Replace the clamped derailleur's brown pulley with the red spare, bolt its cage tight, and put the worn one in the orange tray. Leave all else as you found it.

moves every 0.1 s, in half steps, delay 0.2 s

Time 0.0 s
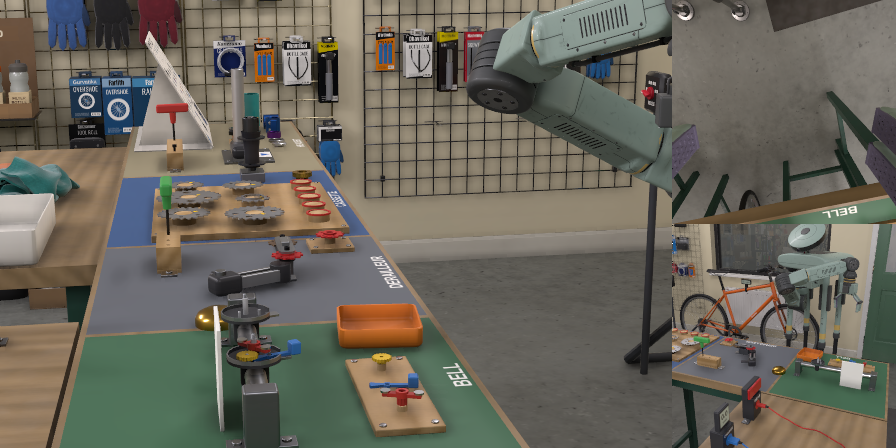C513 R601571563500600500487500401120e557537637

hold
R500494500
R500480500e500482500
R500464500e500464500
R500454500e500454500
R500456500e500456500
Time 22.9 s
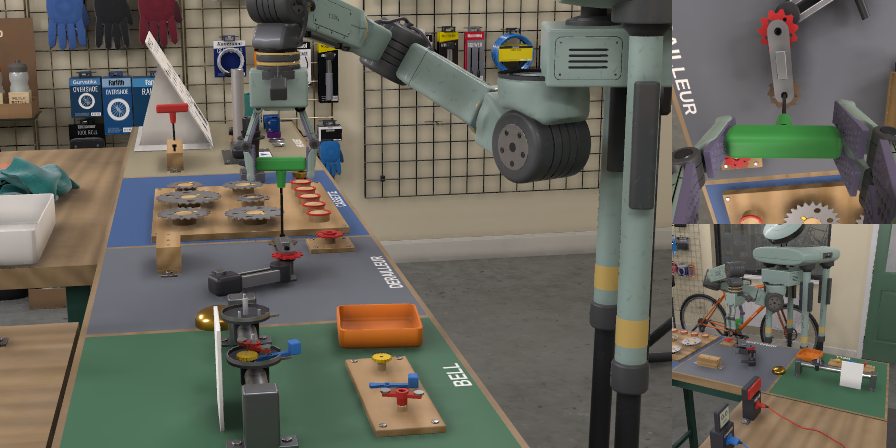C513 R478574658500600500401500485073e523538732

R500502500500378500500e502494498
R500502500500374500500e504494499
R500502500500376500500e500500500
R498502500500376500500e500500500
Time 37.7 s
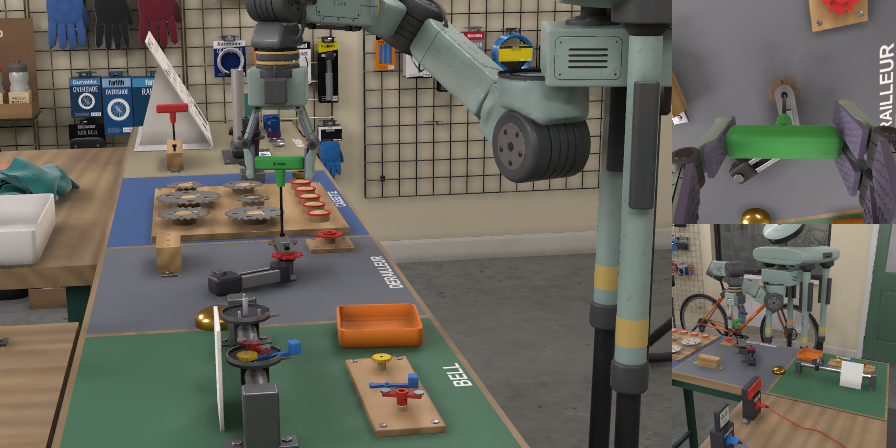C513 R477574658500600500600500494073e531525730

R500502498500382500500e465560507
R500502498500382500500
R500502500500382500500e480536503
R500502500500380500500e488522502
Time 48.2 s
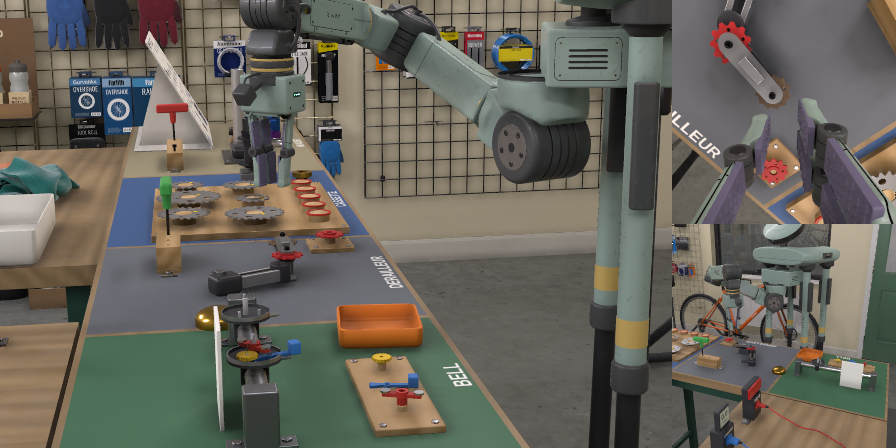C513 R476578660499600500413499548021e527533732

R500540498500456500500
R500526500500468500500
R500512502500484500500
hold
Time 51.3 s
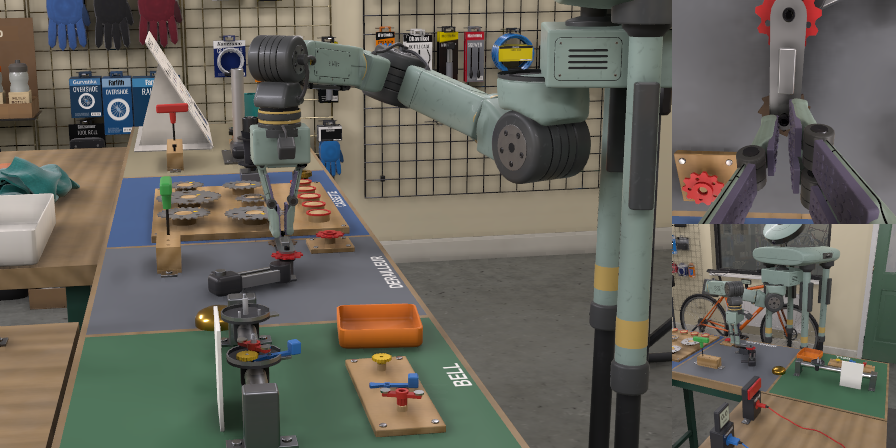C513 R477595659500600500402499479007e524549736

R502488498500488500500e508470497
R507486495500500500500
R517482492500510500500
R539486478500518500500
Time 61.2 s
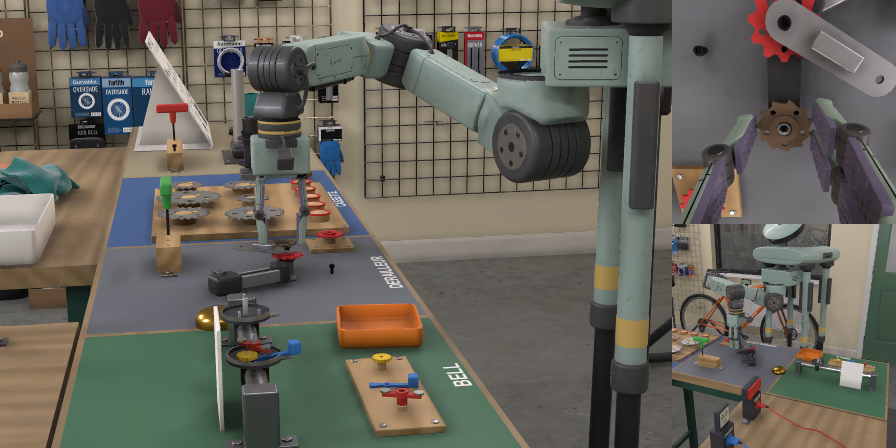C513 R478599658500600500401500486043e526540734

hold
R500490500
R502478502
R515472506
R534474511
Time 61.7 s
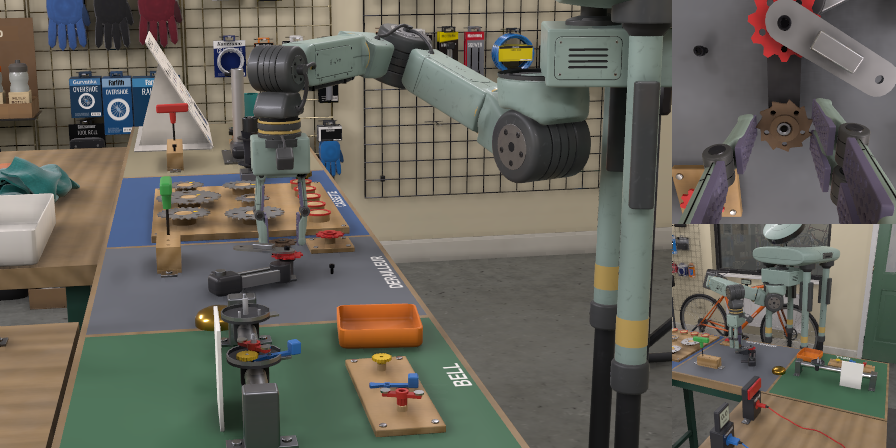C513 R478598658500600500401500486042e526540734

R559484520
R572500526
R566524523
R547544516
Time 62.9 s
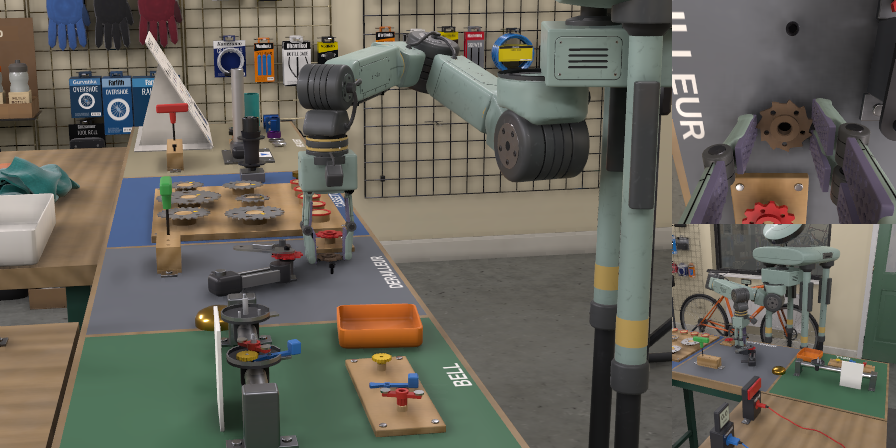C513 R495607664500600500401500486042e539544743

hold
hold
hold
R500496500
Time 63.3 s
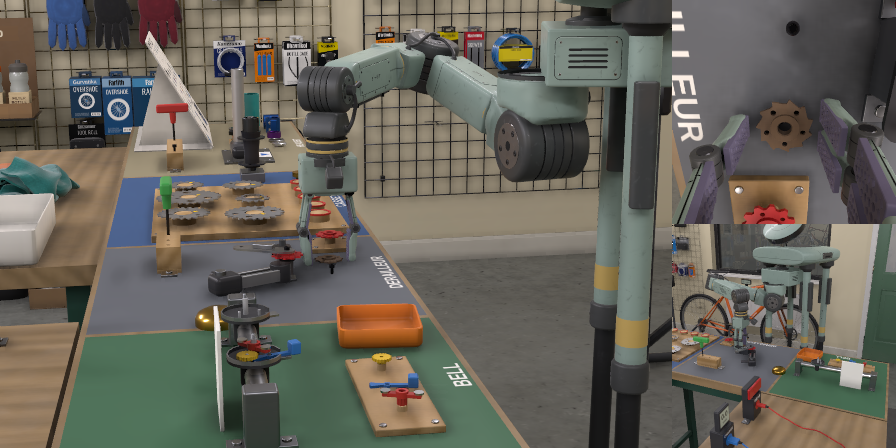C513 R495607664500600500401500486054e539544743

R500492500
R500486500
R500480500500500500506
R500468502
R499458506
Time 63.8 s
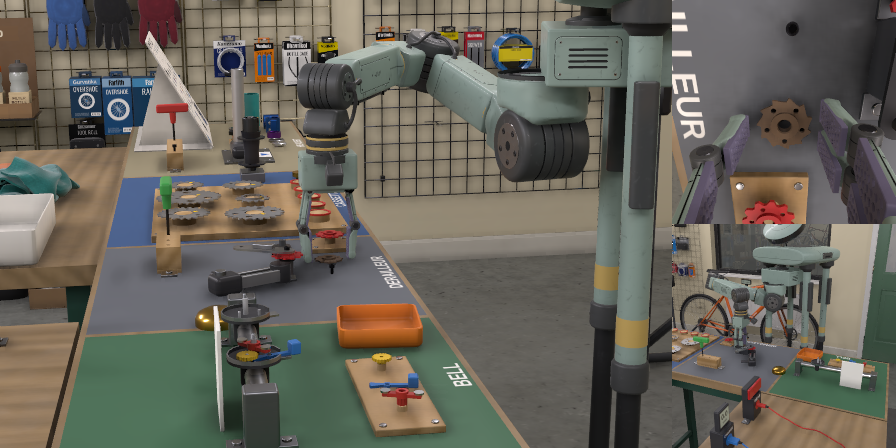C513 R495606664500600500401500486054e539543743

R499450522
R502454540
R501470563
R500488575
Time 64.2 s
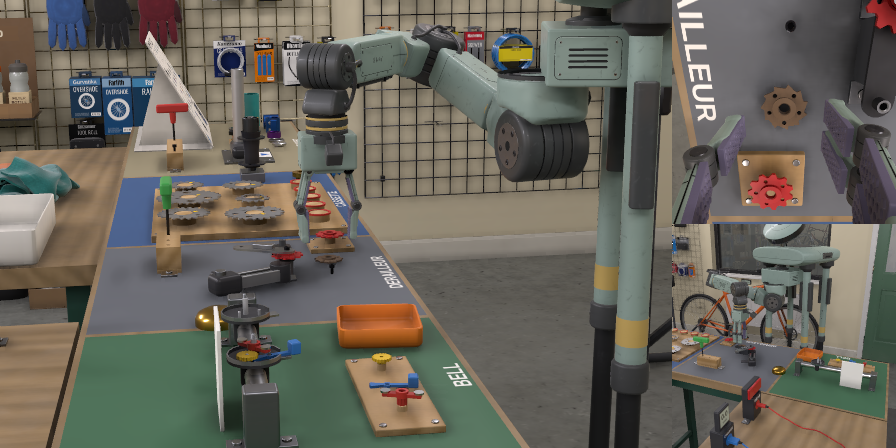C513 R495597666500600500401500486060e542541743

R500500571
R502506558
R501510538
R501512522
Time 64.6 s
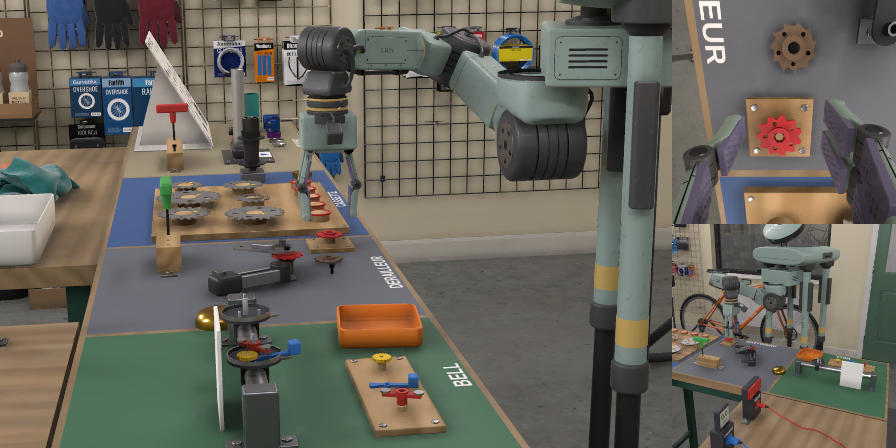C513 R495593680500600499401500486060e554544748

R499508508
R500504502
hold
hold
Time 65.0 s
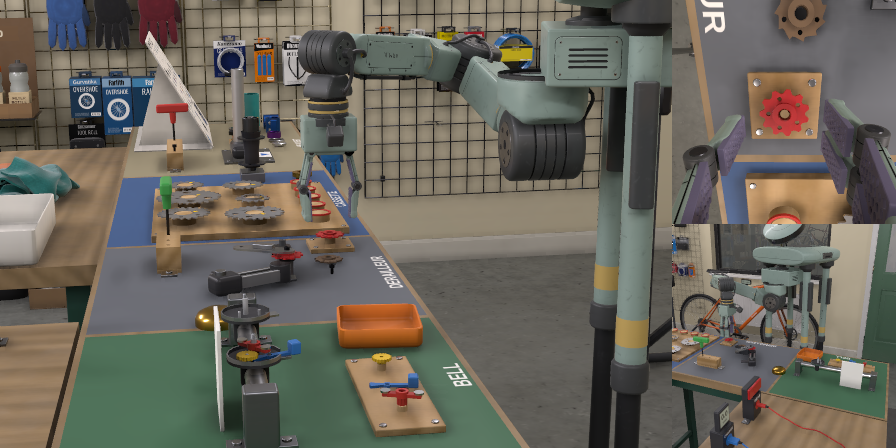C513 R495595685500600500401500486060e558546750

R500512500500500500495
R498524500
R498530500
R500526500
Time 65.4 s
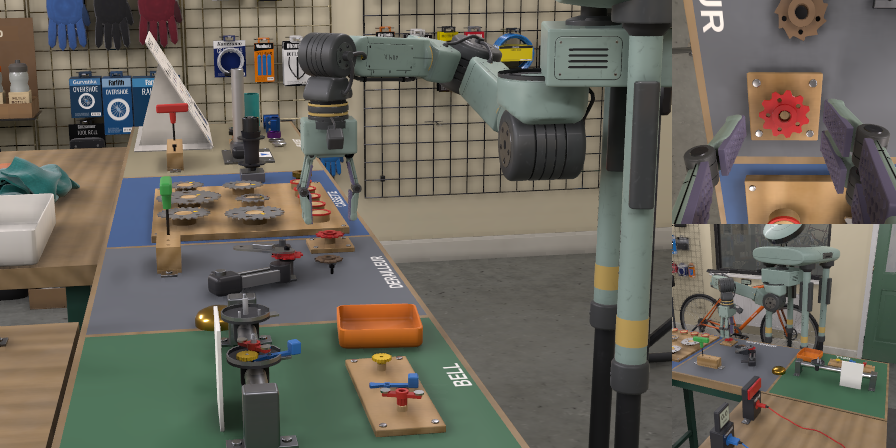C513 R495597685500600500401500486057e558546750

R502520498
R500512500
R500506500
hold
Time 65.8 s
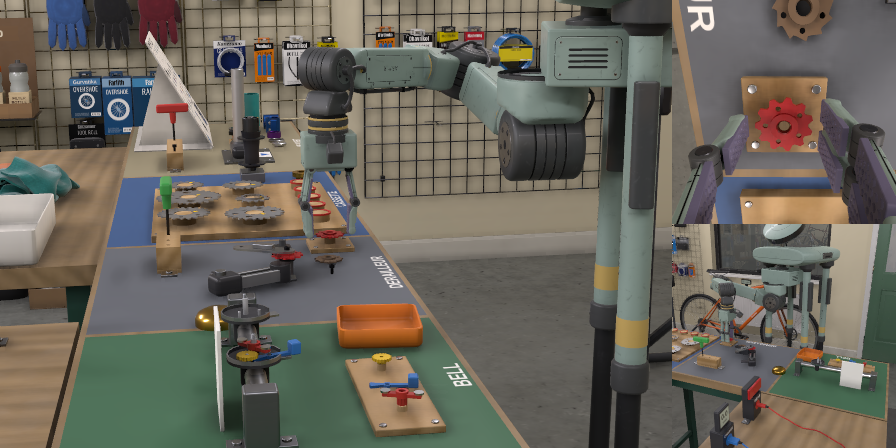C513 R495602685500600500401500486055e558549750

hold
R500500500500500500479
hold
hold
hold
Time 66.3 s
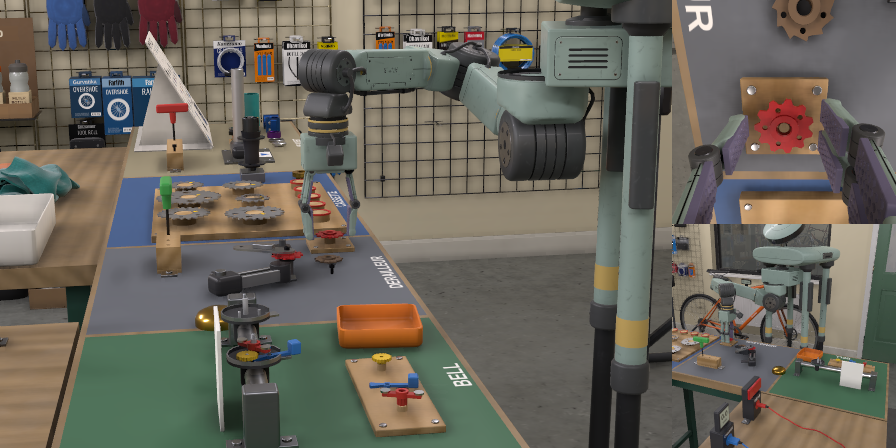C513 R495603685500600500401500486055e557549750

hold
hold
hold
hold
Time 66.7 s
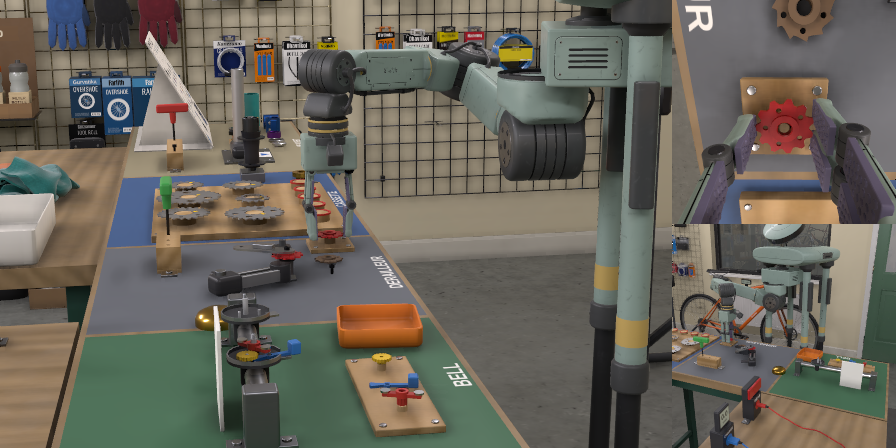C513 R495603685500600500401500486042e557549750

R500488500
R500476500
R495462495
R490458485
R477460465
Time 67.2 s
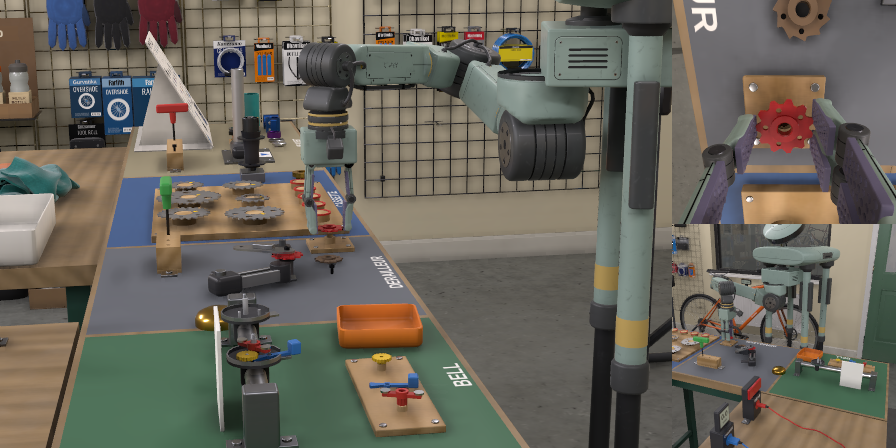C513 R495599685500600500401500486042e558548750

R466472446
R456486429
R451496422
R451500424
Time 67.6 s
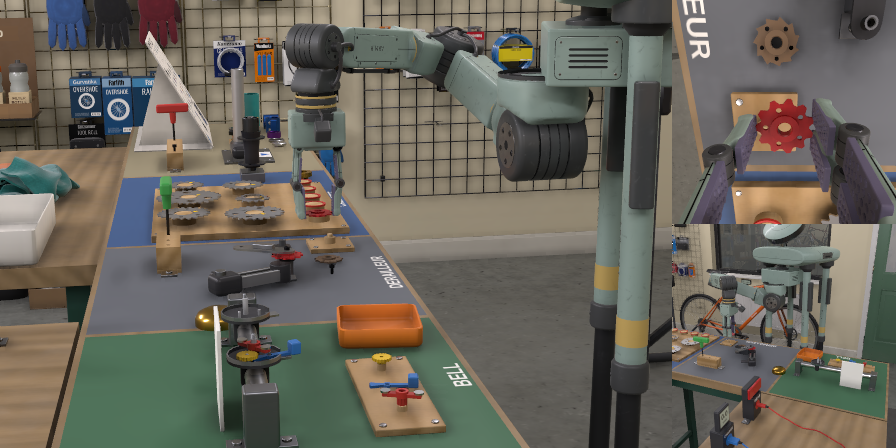C513 R490592677500600500401500486042e549543747

R459504435
R469510448
R476514461
R485516478
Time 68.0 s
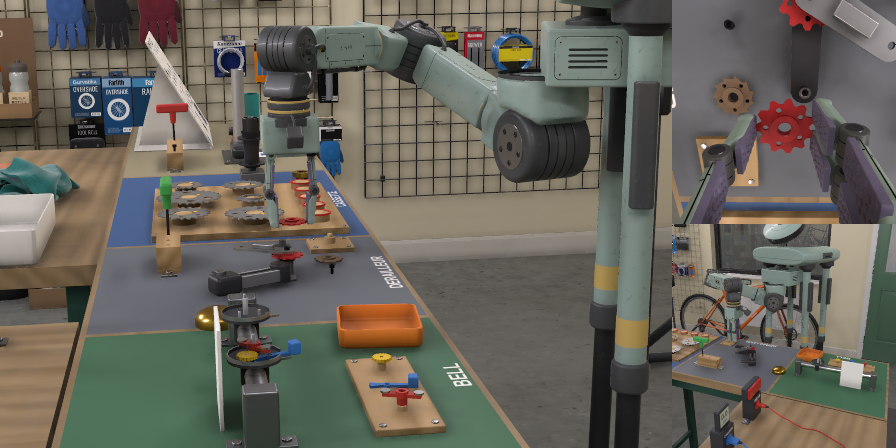C513 R480592662501600500401501486042e532539738

R492516489
R497510496
hold
hold
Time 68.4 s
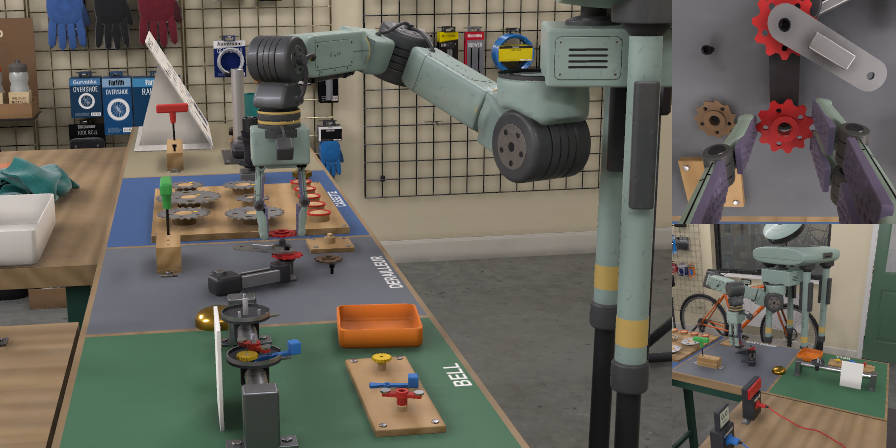C513 R478596658500600500401500486042e526539734

hold
R502502500
R502504500
R500506500
R500508500
R500510500
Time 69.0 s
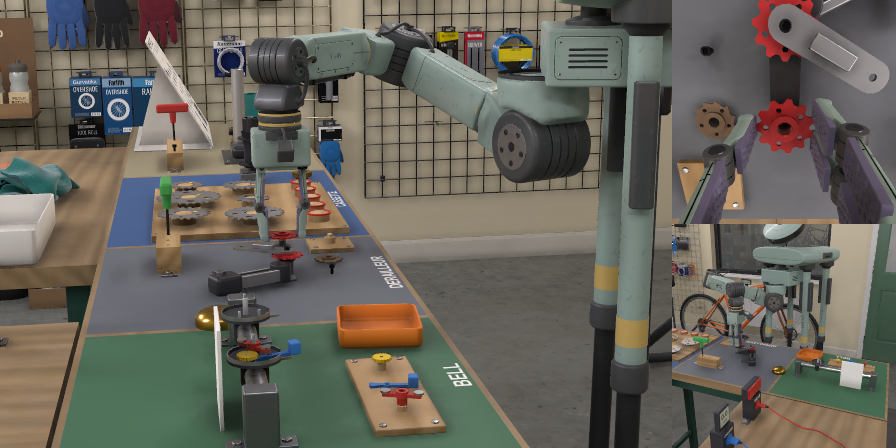C513 R478596658500600500401500486042e526539734

R500508500
R500508500
R500508500
hold
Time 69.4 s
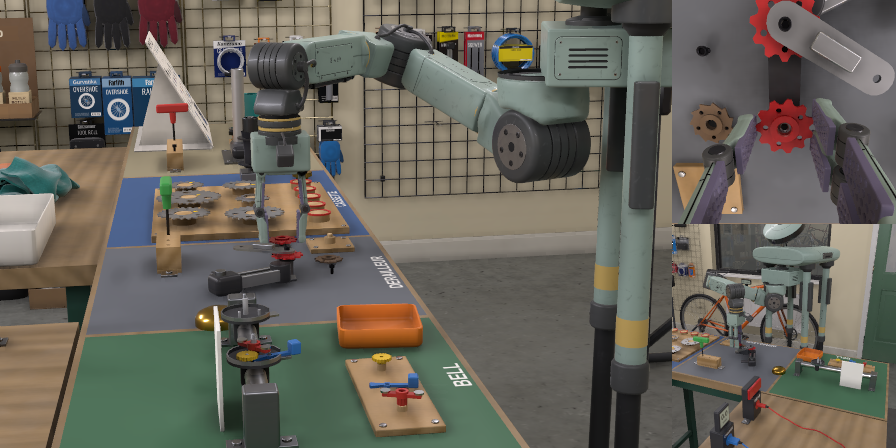C513 R478598658500600500401500486042e526540734

hold
hold
R502500500500500500512
hold
R500500500
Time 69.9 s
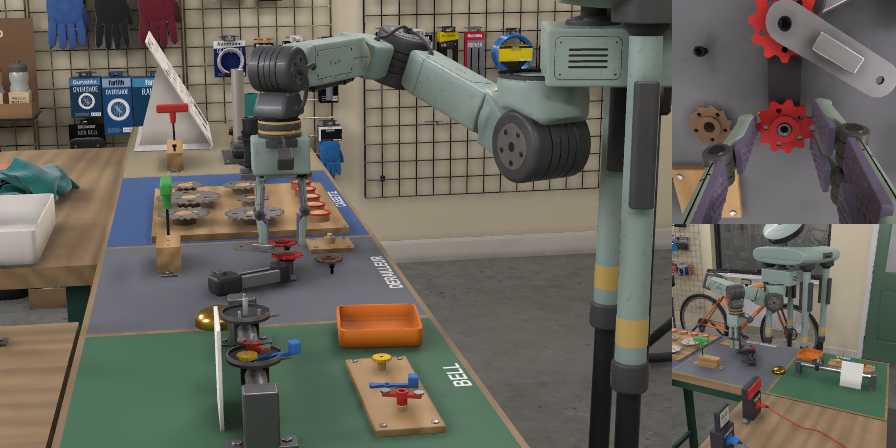C513 R478599658500600500401500486042e526541735

hold
hold
hold
hold
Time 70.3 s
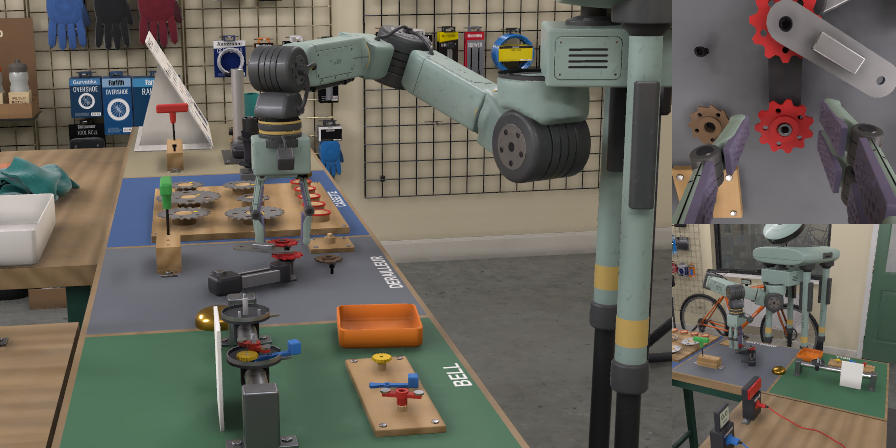C513 R478599658500600500401500486054e526541735

hold
R500496500
R500490500
R500482500
R500476498500496500474
R494476489500480500500
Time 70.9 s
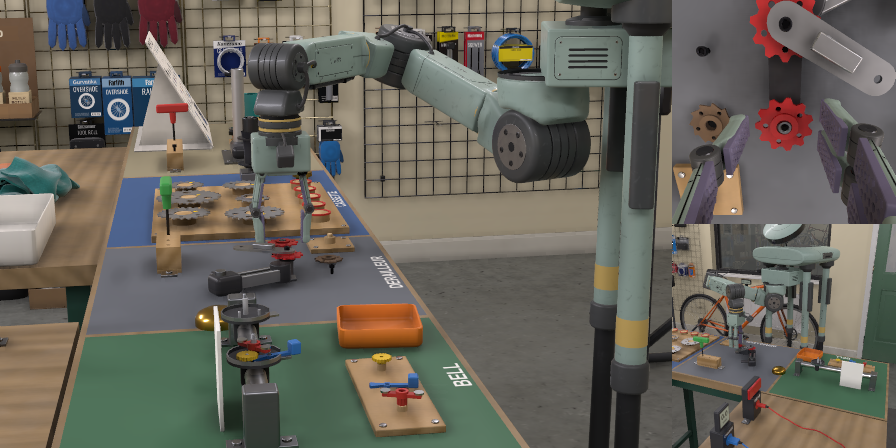C513 R478597658500600500401500486054e526540734

R491478477500458500500
R482486460500430500500
R479494448500410500500
R479500448500402500500
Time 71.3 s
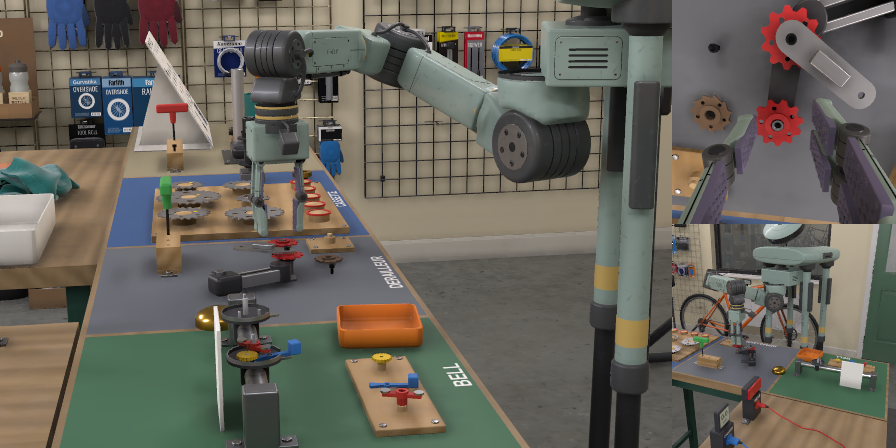C513 R476593654500600499406500466038e524539733

R484502458500404500500
R488502469500420500500
R491500481500442502500
R497500490500466502500
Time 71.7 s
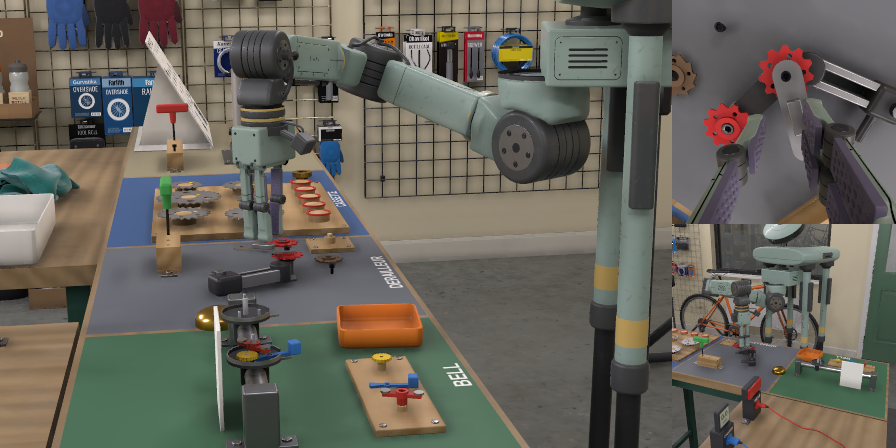C513 R472593645501600500448500415028e513545725

R499500496
hold
hold
R500506502500500500493
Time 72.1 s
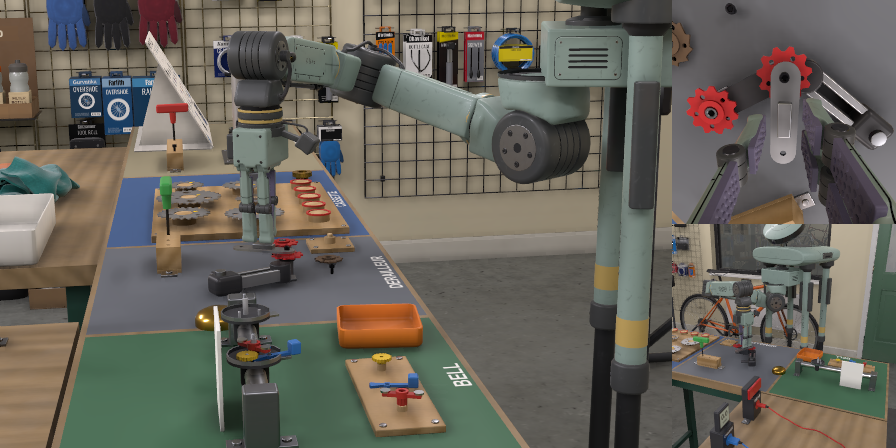C513 R472593643500600500467500406028e510547723

R500512502
R500514500
R500512500
R500510500
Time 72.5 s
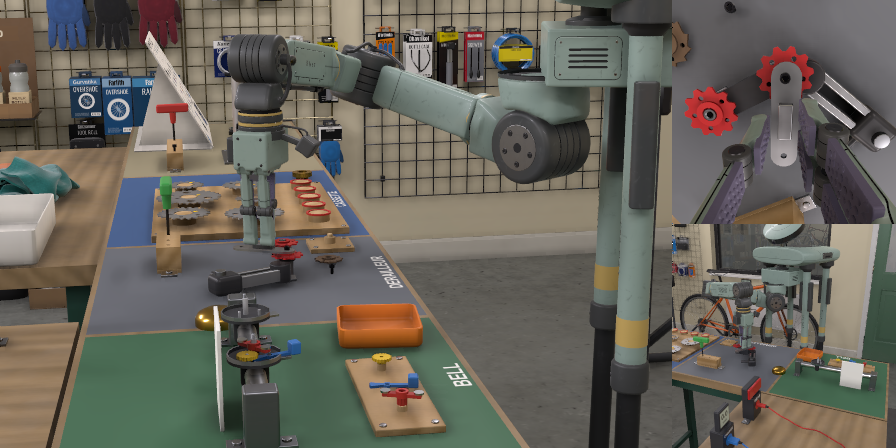C513 R472594643500600500467500406021e510548723

R500508500
hold
hold
R500500500500502500488
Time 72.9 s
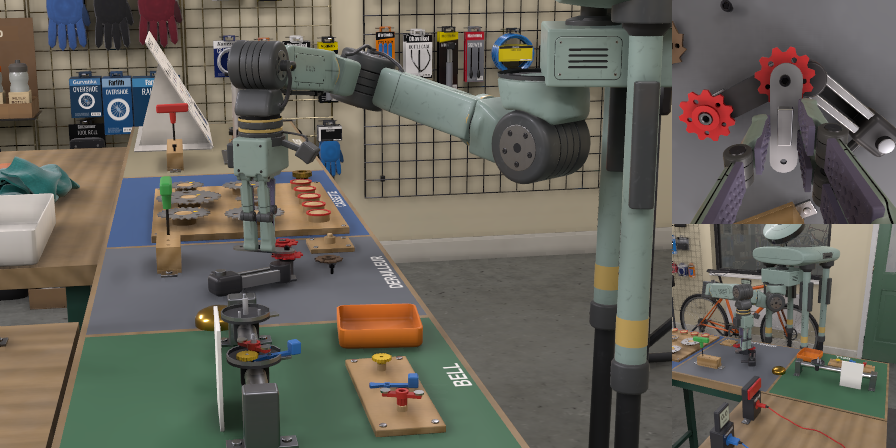C513 R472596643500600500467500406021e510549724

hold
hold
hold
hold
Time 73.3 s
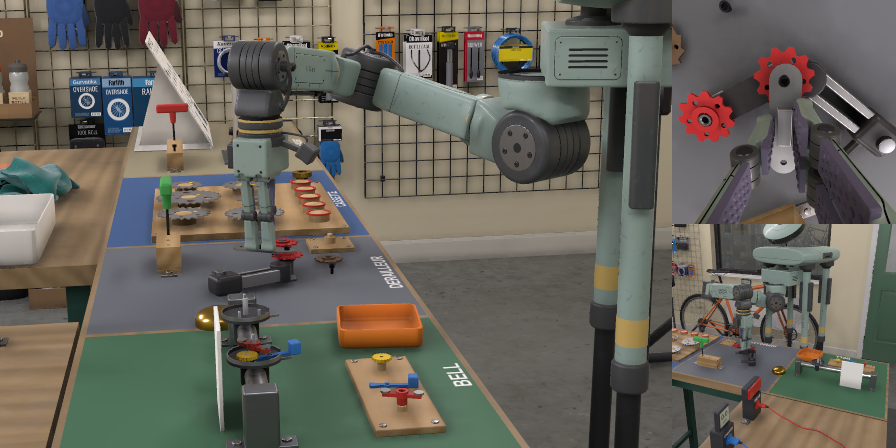C513 R472596643500600500466500406012e510549724

hold
R501498504500512500500
R503496508500526500500
R506496513500544500500
R510496515500558500500
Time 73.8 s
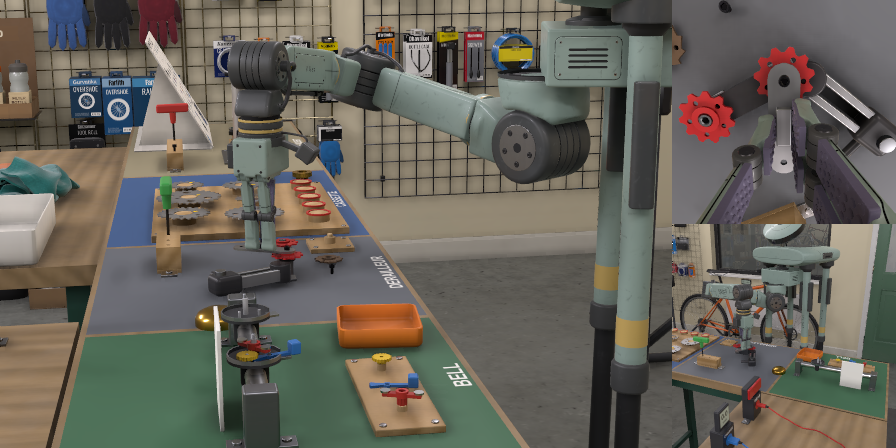C513 R472596643500600500464500407012e510548724

R514496516500570500500
R518496516500574500500
R520498513500574498500e526468513
R520498511500572498500
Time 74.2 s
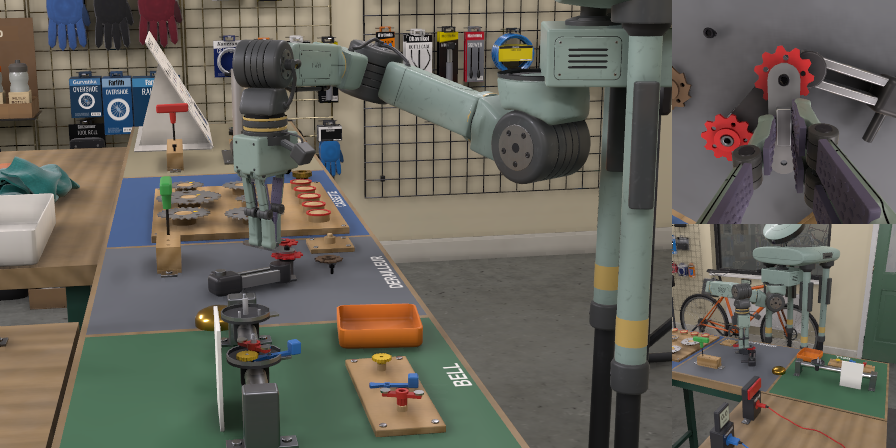C513 R473596646500600500430500428012e514545727

R517496508500560500500
R515496506502548500500
R510498503502532500500
R506498501500518498500
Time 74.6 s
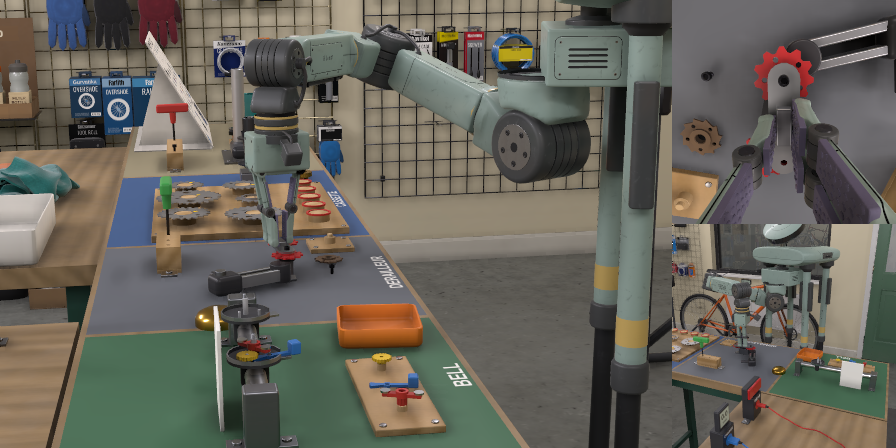C513 R477596648500600500404500471012e519539729

hold
R500500500500502500512
hold
hold
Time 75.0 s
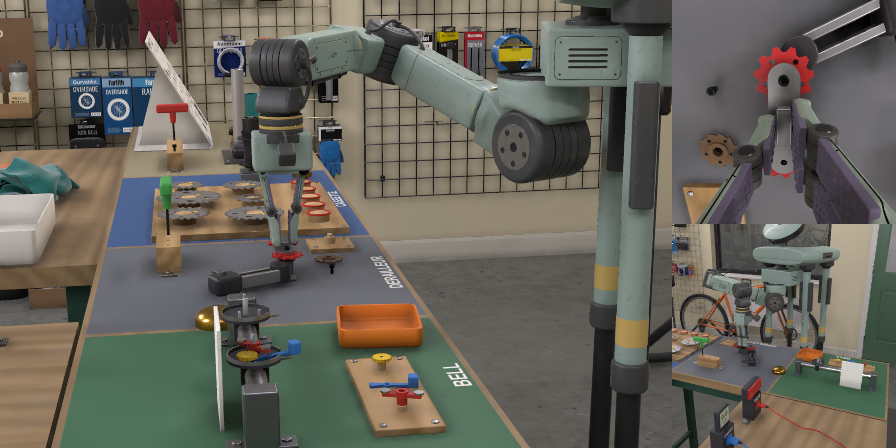C513 R479596649500600500401500486012e520537729

hold
hold
hold
R500494500
R502488502500500500497
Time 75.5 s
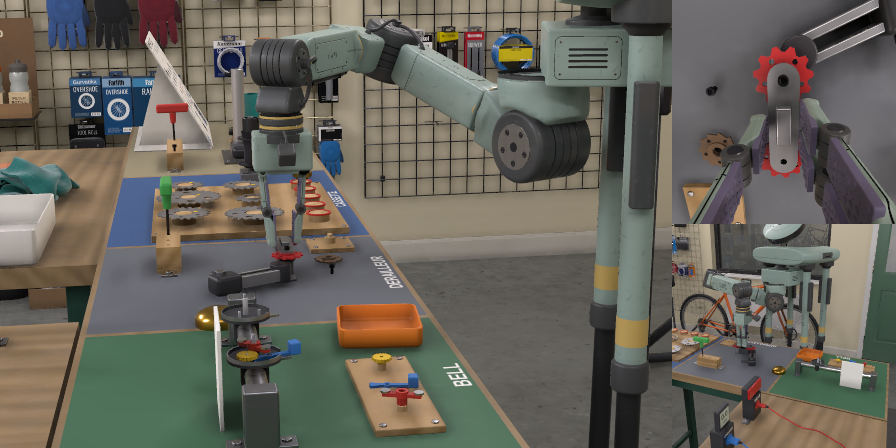C513 R479596649500600500401500486024e520537729

R514484500500502500500
R528484500500506500500
R548488499500510500500
R563496499500514500500
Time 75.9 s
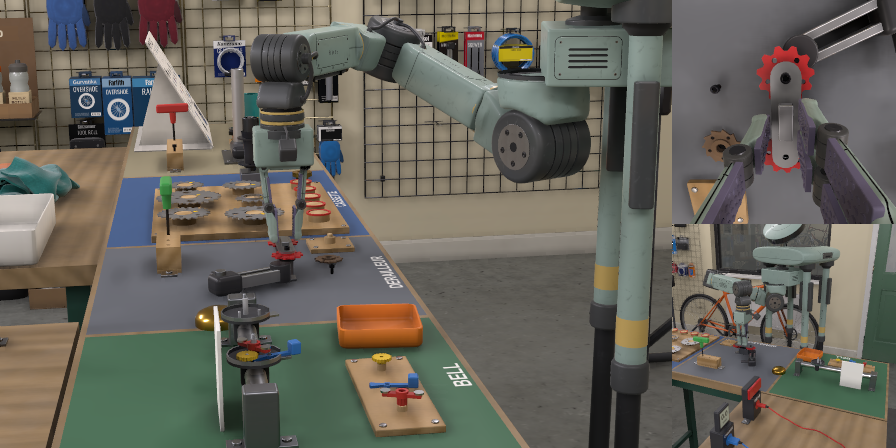C513 R480594649500600500401500487021e521536729

R564510497500514498500
R554522499500514498500e510518515
R534532499500514498500e494540513
R518536500500514500500e491536509
